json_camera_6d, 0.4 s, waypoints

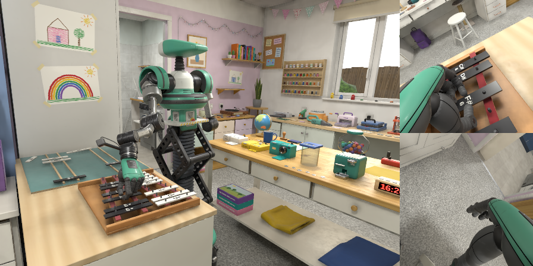R -205 -39 2036, 24 96 15, -75 9 66, 96, tips 15 -12 123, 21 106 124, 4 106 125, -13 107 122, -28 104 102. L -266 225 864, -23 97 5, -58 -18 79, 8, tips 18 -30 107, 18 -61 109, 7 -45 63, -10 -43 56, -22 -42 51. Base. Camera 442, 3 -98 -20
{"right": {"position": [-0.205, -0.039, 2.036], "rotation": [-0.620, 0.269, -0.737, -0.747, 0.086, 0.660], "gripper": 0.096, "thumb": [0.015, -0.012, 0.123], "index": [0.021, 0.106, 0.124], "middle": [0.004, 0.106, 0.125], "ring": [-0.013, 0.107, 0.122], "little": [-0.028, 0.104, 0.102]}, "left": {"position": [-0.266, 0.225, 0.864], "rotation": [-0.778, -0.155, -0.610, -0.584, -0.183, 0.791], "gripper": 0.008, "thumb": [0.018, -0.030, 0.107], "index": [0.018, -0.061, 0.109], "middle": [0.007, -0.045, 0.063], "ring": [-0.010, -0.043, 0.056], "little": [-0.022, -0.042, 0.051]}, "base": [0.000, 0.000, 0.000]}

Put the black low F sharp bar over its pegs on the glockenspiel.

{"right": {"position": [-0.205, -0.039, 2.036], "rotation": [-0.620, 0.269, -0.737, -0.747, 0.087, 0.660], "gripper": 0.096, "thumb": [0.015, -0.012, 0.123], "index": [0.021, 0.106, 0.124], "middle": [0.004, 0.106, 0.125], "ring": [-0.013, 0.107, 0.122], "little": [-0.028, 0.104, 0.102]}, "left": {"position": [-0.266, 0.226, 0.864], "rotation": [-0.777, -0.156, -0.609, -0.584, -0.182, 0.791], "gripper": 0.011, "thumb": [0.018, -0.027, 0.108], "index": [0.018, -0.063, 0.109], "middle": [0.007, -0.045, 0.063], "ring": [-0.010, -0.044, 0.055], "little": [-0.021, -0.042, 0.051]}, "base": [0.000, 0.000, 0.000]}
